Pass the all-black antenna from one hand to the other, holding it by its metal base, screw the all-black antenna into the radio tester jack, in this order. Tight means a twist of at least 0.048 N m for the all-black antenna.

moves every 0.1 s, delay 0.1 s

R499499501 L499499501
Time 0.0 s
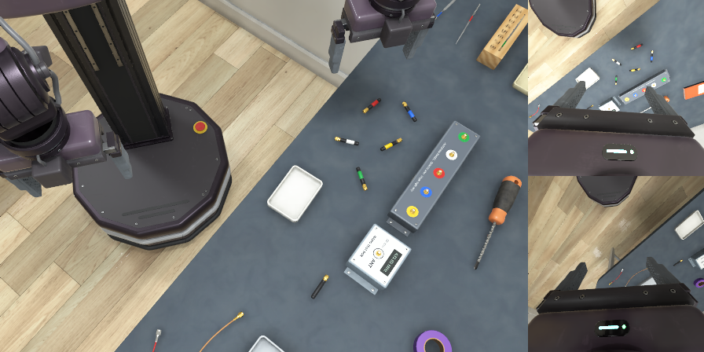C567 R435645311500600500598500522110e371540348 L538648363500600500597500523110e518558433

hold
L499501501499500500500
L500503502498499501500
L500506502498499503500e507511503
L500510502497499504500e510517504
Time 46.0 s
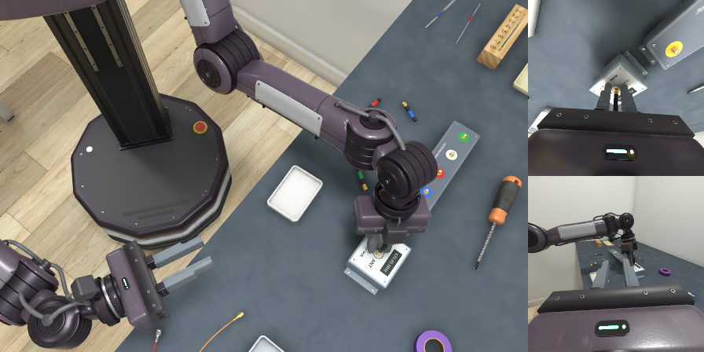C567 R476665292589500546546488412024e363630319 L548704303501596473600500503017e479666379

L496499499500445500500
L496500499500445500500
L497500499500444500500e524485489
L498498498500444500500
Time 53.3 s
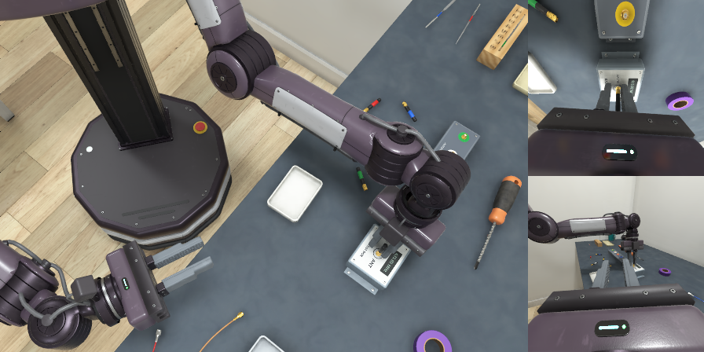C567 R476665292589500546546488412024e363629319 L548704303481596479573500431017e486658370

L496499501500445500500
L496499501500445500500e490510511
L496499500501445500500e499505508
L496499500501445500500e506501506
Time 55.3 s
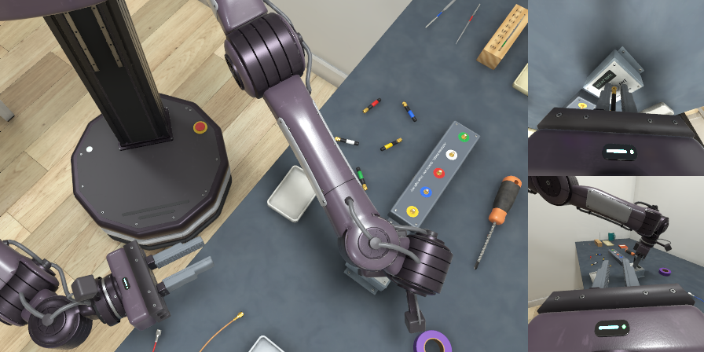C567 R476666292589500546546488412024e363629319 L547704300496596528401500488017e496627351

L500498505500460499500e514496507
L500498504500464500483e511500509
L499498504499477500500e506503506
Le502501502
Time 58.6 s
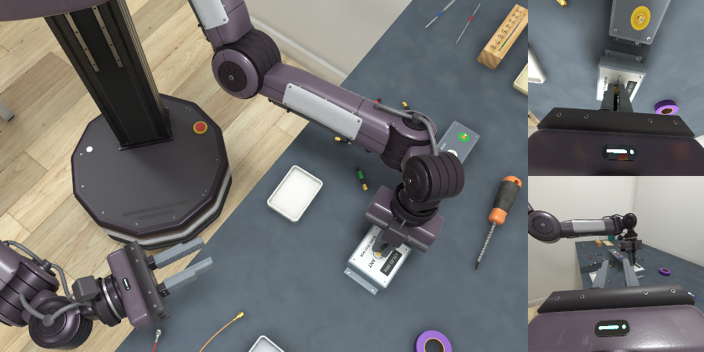C567 R476666292589500546546488412024e363629319 L549704303483596478579500439007e490656370

L497497500500554500500
L496497500499553500500
L496497501500550500500e522455489
L495497501500545501500e508465486
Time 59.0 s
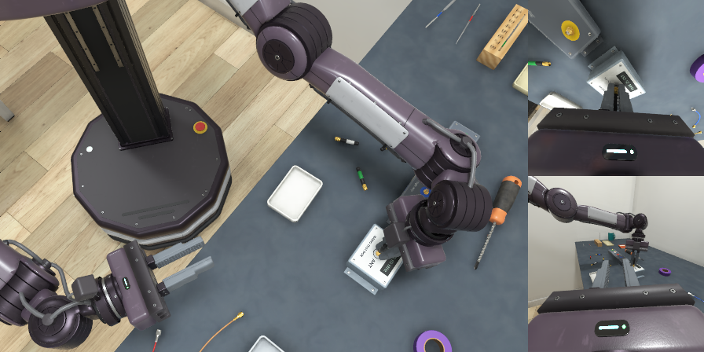C567 R476665293589500546546488412024e363629319 L549704302473596497510500401007e508637367

L495498502500541501500e498479486
L495497502500537501500e492492488
L495497502500529501510e491498490
L495497503500516501500e494498494
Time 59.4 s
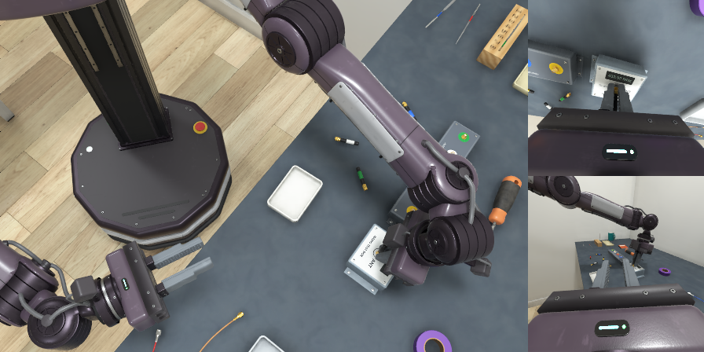C567 R476666292589500546546488412024e363629319 L549704301477596514450501414007e508628361

Le498498498
hold
L496497504
hold
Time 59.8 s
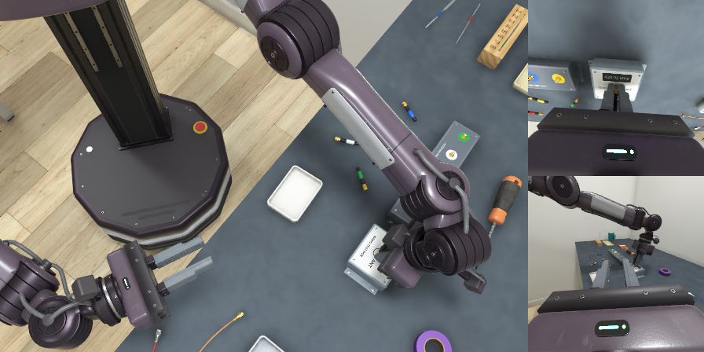C567 R476666292589500546546488412024e363629319 L549704301478596518438500422007e507628360

hold
hold
hold
hold
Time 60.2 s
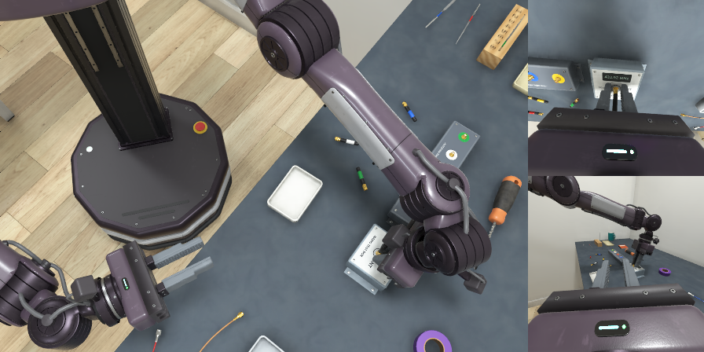C567 R476665292589500546546488412024e363629319 L549704300478596518438500422017e507628360

hold
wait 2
L497498503499486499500e496514504
L497498504499470499500
L496499506500457500500
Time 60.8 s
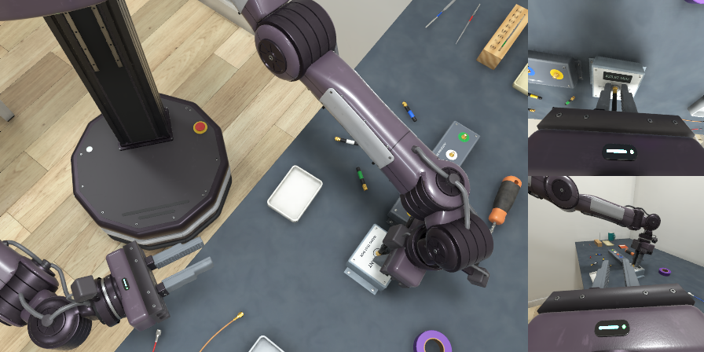C567 R476666292589500546546488412024e363629319 L549704300476596514451500413017e507631361

L497498505500449500500
L497498505500445500500
L497498504500444500500
L497499504500445500500
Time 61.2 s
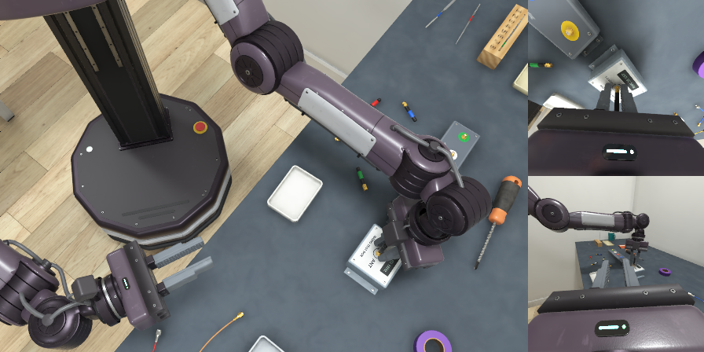C567 R476665292589500546546488412024e363629319 L549704302473596495517500401017e497648366

L497499503500445500500
L497499502500445500500
L496499502500445500500
L496499502501445500500
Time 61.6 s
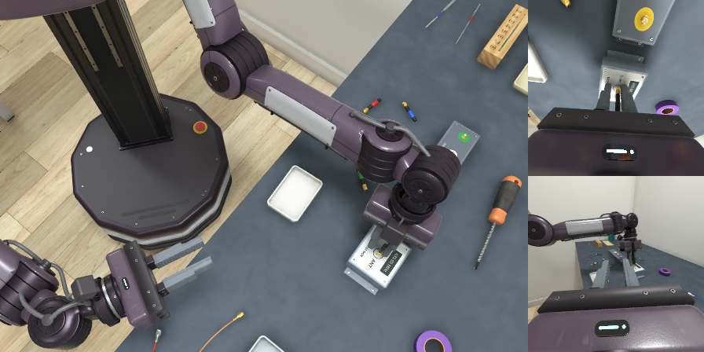C567 R476665292589500546546488412024e363629319 L548704303488596475591500458017e483660371

L496499501501445500500e492509511
L496499500500445500500
L496499499500444500500
L497499499500444500500
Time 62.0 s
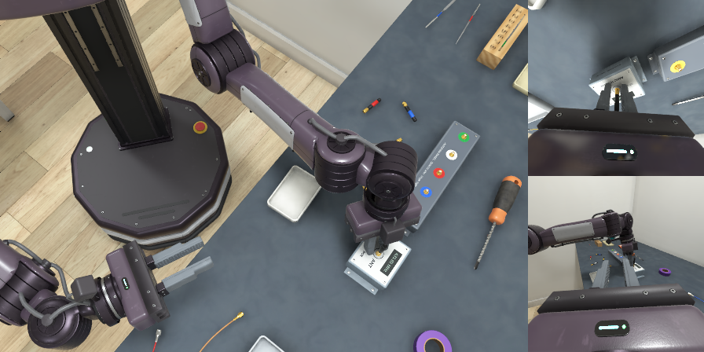C567 R476665292589500546546488412024e363629319 L546704303511596475591500540017e478665377

L498499499500444500500
L498499499500445500500
L498498499501445501500e521477476
L498498499500444501500e520473474
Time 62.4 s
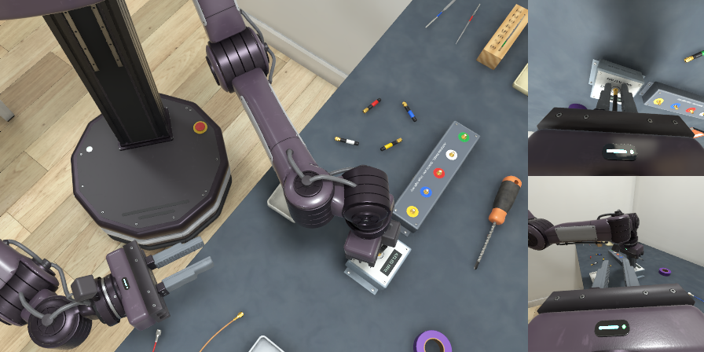C567 R476665292589500546546488412024e363629319 L545704302526596492529500596017e485662375

L500498499500444500500e512469468
L500498499500444500500
L500497499500445500500
L498498500500451500500
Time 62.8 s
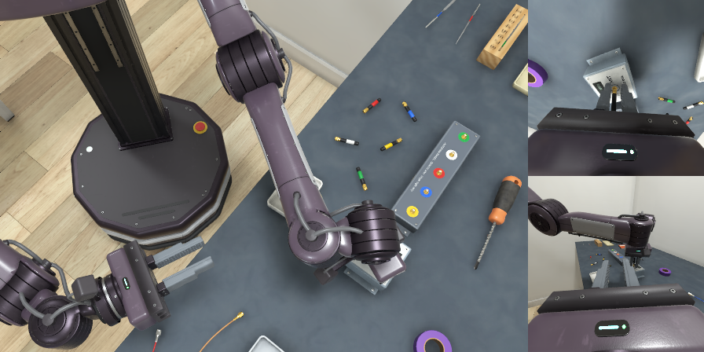C567 R476666292589500546546488412024e363629319 L547704301523596515446500584017e490648362

L497498501500457500500e503458476
L498499501500459500500
L500499502499459500500e512480496
L500498502499460500500e513495505
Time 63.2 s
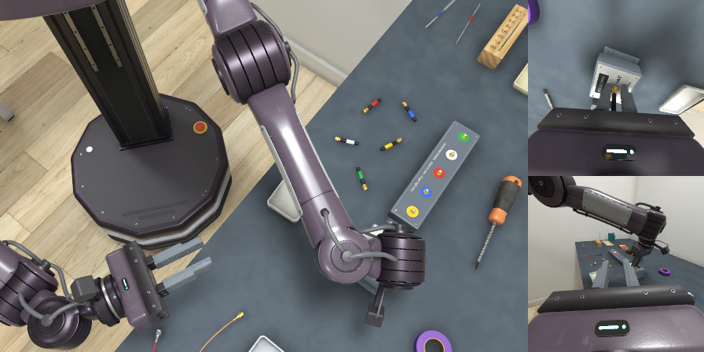C567 R476665292589500546546488412024e363629319 L547704300508596526405499532017e491629350

L500498504500460500500e514499508
L500498503500458499500e515496507
L500499504500457499500e515494507
L499498504499460500500e513496507
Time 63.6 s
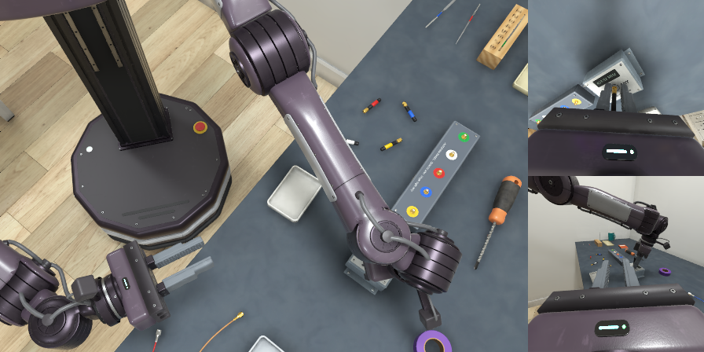C567 R476666292589500546546488412024e363629319 L548704300492596527405500470017e497627352

L499498504499466500483e510503508
L498498504500479500500e505505506
L498497504500492500500e502501503
Le501499501
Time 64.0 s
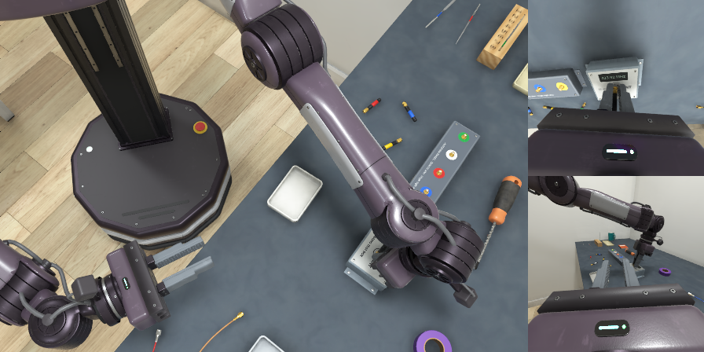C567 R476666293589500546546488412024e363629319 L549704300481596521425500434008e501628355

hold
hold
L495497503500513499500
L495497503500528499500
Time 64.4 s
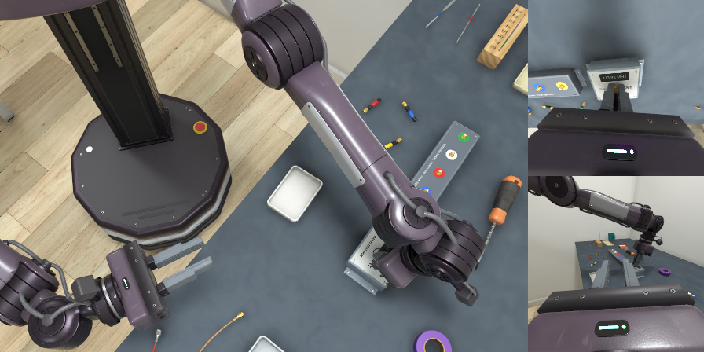C567 R476665292589500546546488412024e363629319 L549704300482596521423500436007e502628356

L494497503499539500500
L494497503499546501500
L494497503500550501500
L493497503500551501500
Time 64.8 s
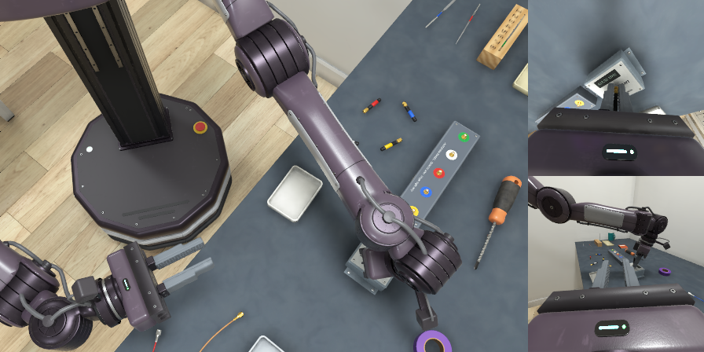C567 R476666292589500546546488412024e363629319 L548704300496596527401500483007e498639360

L493497504500551500500
L493497504500551501500
L494497504501550501500
L494497505501550501500
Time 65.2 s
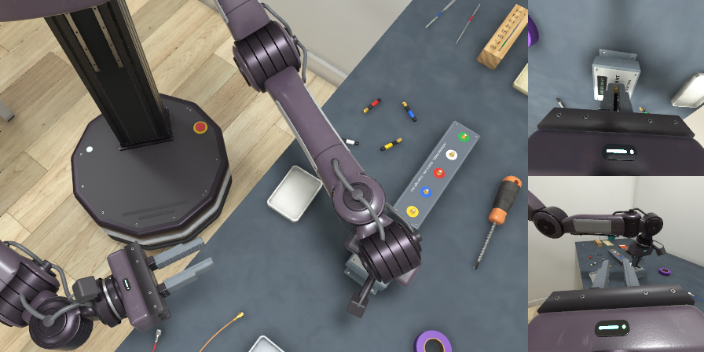C567 R476666292589500546546488412024e363629319 L547704301519596520424501565007e496652371

L494497505501550501500
L494497505501551501500
L495497505501551501500
L495497506501550500500e496507510
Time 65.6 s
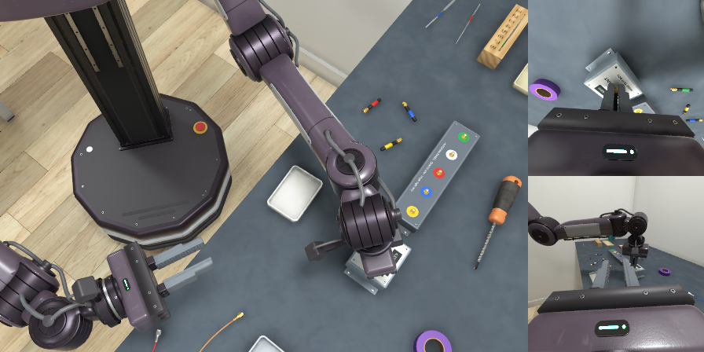C567 R476666292589500546546488412024e362629318 L547704301528596501492501600007e494661381

L496497506501551500500
L496497506502551500500
L497497505502551500500
L497497505501551500500
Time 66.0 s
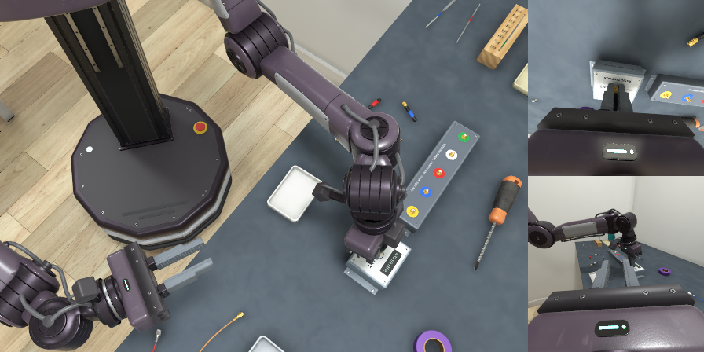C567 R476666292589500546546488412024e362629318 L547704302521596482564501577007e492664386

L497497505501551499500
L498497505501551499500e511485483
L498497504501551500500e507483478
L498497504501551499500e509480477
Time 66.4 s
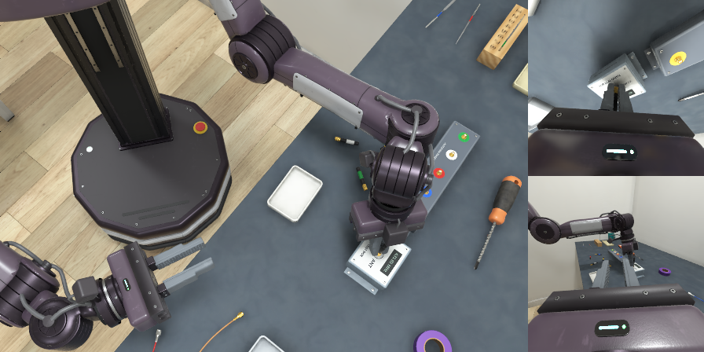C567 R476666292589500546546488412024e362629318 L548704303502596472599501511007e494660380

L498498503500552499500e514477479
L498498503500551500500e517475483
L497497503500543500500e517477489
L497497503500535500500
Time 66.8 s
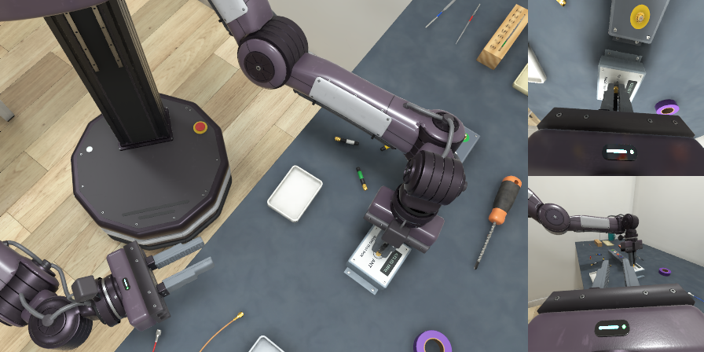C567 R476666292589500546546488412024e363629319 L549704302485596476585500447007e499651371

L497497503500531500500
L497497503500528500500
L496497503500526500500
L496497502500527500500
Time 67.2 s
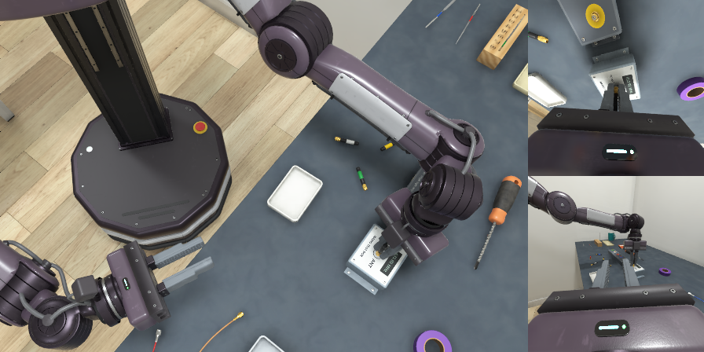C567 R476666292589500546546488412024e363629319 L549704302476596487547500412008e507641370

L496497502500527501500
L496497503500526501500e506481492
L496497503500526500500e500489492
L496497503501527500500e496492491
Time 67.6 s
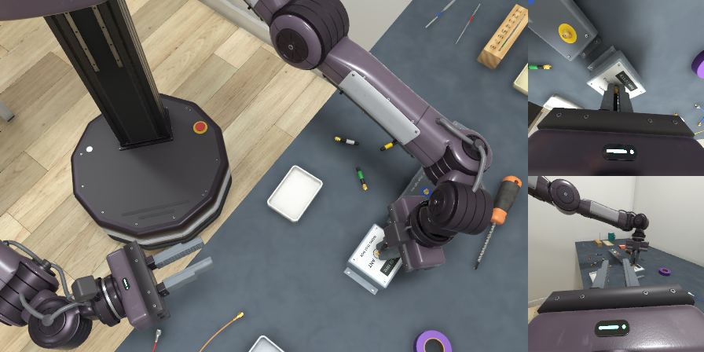C567 R476666292589500546546488412024e363629319 L549704302473596497511500401008e512632367

L495497502501527500500e494494490
L494497502500526500500e494495491
L495497502500526501500e494494491
L495497503500526501500e495493491
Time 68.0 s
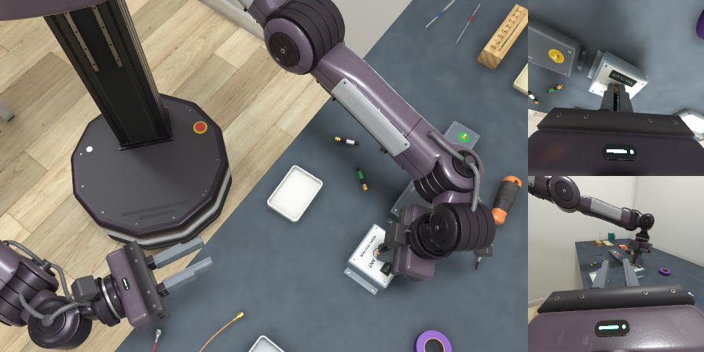C567 R476666292589500546546488412024e363629319 L549704301474596508471500404008e510631364

L495497503500526501500e495493491
L495497503500524500510e495494492
L495497503500515500500e496496495
hold
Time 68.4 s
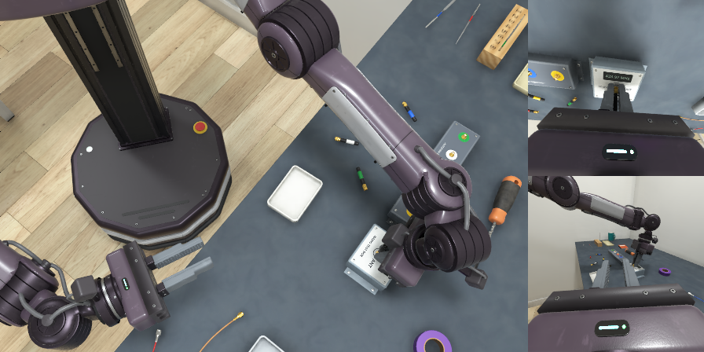C567 R476665292589500546546488412024e363629319 L549704301478596517440501420008e507629361

hold
hold
L497498504
hold
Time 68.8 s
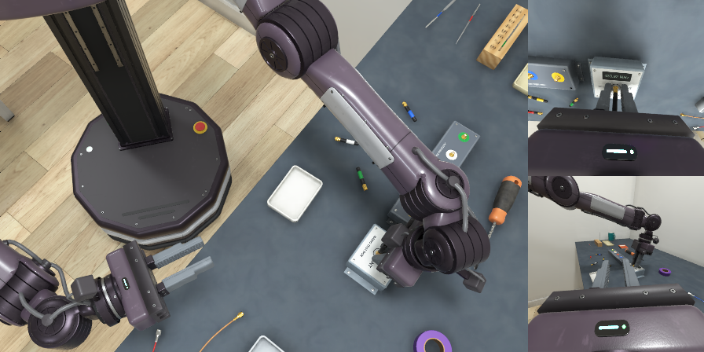C567 R476665292589500546546488412024e363629319 L549704301478596517438500421018e507629360

hold
hold
hold
L496498503500487500500
L496498503500471500500
